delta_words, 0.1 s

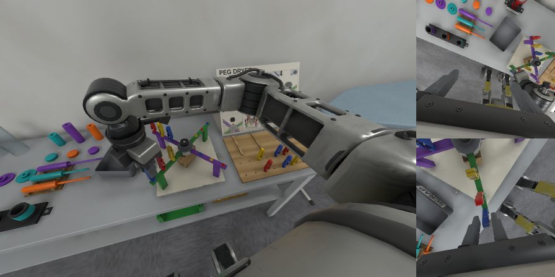R -163 328 207, 0 100 0, 85 0 -52, 24. L -371 51 188, 0 100 0, 91 0 41, 110. Base. Head -24 45. Camera 476, 0 71 71, 100 0 0

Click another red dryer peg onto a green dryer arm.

R right 1 up 31 tipaway 0 L right 0 B500500500
